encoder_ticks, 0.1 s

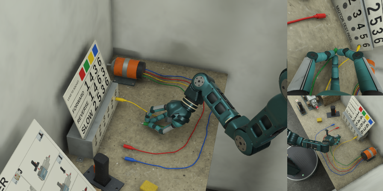R joints 61 15 87 46 -106 6, 445 -309 855, 80 -16 -58, 11 -91 41, 7, tips 0 -10 149, 13 8 151, -9 5 151. Torso joints 686. Camera 490 831 2063, -1 -73 -69, -100 0 1
2738,2217,3036,2573,841,2111,7,0,-10,149,13,8,151,-9,5,151,686

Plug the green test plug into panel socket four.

2702,2248,3107,2589,804,2232,24,0,16,131,13,8,151,27,-16,115,686
